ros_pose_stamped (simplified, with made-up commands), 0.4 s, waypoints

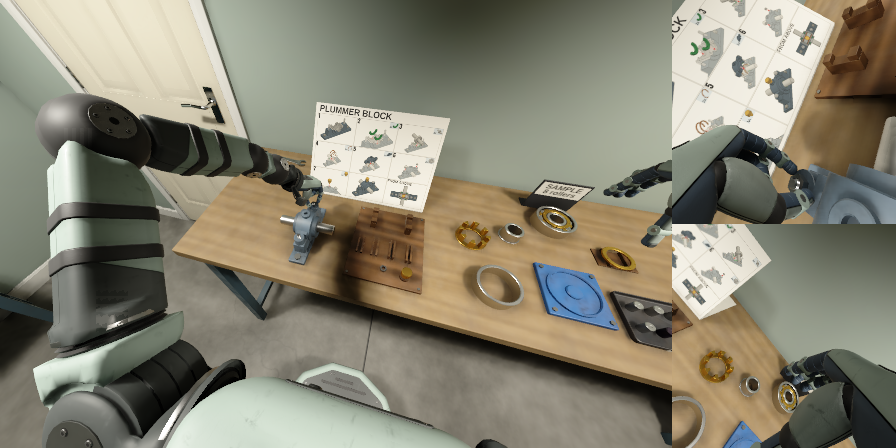R 448 -356 344, 0 0 -100, 100 0 0, 81, tips 13 -10 103, 18 89 104, 3 90 105, -11 90 102. L 582 207 87, -1 -1 -100, -88 47 0, 9, tips 15 -24 104, 17 -55 105, 5 -37 57, -8 -34 52. Base. Head 14 52. Camera 127 18 597, 60 15 -79, 25 -97 0
right_pose: {position: {x: 0.4484, y: -0.3560, z: 0.3435}, orientation: {x: -0.707, y: -0.707, z: 0.000, w: 0.001}}
right_gripper: {position: 0.0806}
right_thumb: {thumb_x: 0.0125, thumb_y: -0.0104, thumb_z: 0.1033}
right_index: {index_x: 0.0178, index_y: 0.0890, index_z: 0.1043}
right_middle: {middle_x: 0.0033, middle_y: 0.0896, middle_z: 0.1053}
right_ring: {ring_x: -0.0106, ring_y: 0.0899, ring_z: 0.1022}
left_pose: {position: {x: 0.5815, y: 0.2065, z: 0.0873}, orientation: {x: 0.516, y: -0.857, z: 0.000, w: 0.005}}
left_gripper: {position: 0.0092}
left_thumb: {thumb_x: 0.0155, thumb_y: -0.0240, thumb_z: 0.1043}
left_index: {index_x: 0.0166, index_y: -0.0551, index_z: 0.1055}
left_middle: {middle_x: 0.0050, middle_y: -0.0365, middle_z: 0.0567}
left_ring: {ring_x: -0.0082, ring_y: -0.0341, ring_z: 0.0515}
base: {forward: 0.0000, left: 0.0000, turn_left: 0.000}
head: {pan: 0.249, tilt: 0.902}

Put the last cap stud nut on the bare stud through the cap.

right_pose: {position: {x: 0.4482, y: -0.3562, z: 0.3434}, orientation: {x: -0.707, y: -0.707, z: 0.000, w: 0.001}}
left_pose: {position: {x: 0.5816, y: 0.2058, z: 0.1088}, orientation: {x: 0.516, y: -0.856, z: 0.000, w: 0.006}}
left_gripper: {position: 0.0121}
left_thumb: {thumb_x: 0.0133, thumb_y: -0.0222, thumb_z: 0.1043}
left_index: {index_x: 0.0133, index_y: -0.0567, index_z: 0.1052}
left_middle: {middle_x: 0.0050, middle_y: -0.0365, middle_z: 0.0607}
left_ring: {ring_x: -0.0082, ring_y: -0.0341, ring_z: 0.0547}
base: {forward: 0.0001, left: 0.0000, turn_left: 0.000}
